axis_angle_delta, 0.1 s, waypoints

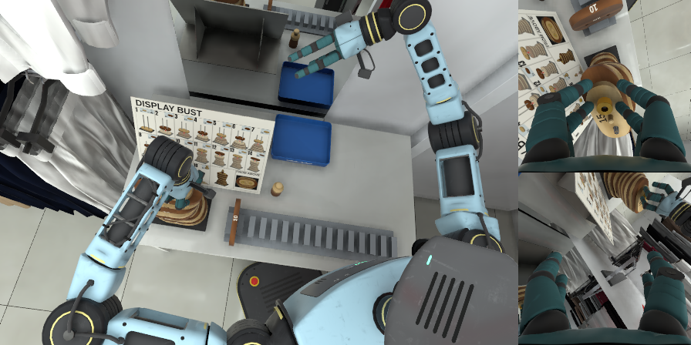R 585 -84 475, 23 74 -64, -52 65 56, 112, tips 19 -66 131, 19 66 131, -19 66 131, -19 -66 131. L 440 266 272, 1 1 -100, -66 76 0, 32, tips 18 24 131, 19 -24 131, -19 -24 131, -19 24 131. Base. Camera 203 226 1006, 28 -20 -94, -35 -93 9

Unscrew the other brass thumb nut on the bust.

right position: 0.0 0.0 0.0; rotation: -0.84 0.43 -0.32 0.6; thumb: 0.0 0.0 0.0; index: 0.0 0.0 0.0; middle: 0.0 0.0 0.0; ring: 0.0 0.0 0.0
left position: -0.4 1.7 0.0; rotation: 0.00 0.00 -1.00 53.3; gripper: 3.2; thumb: 0.0 0.0 0.0; index: 0.0 0.0 0.0; middle: 0.0 0.0 0.0; ring: 0.0 0.1 0.0
base: 0.0 0.0 0.0
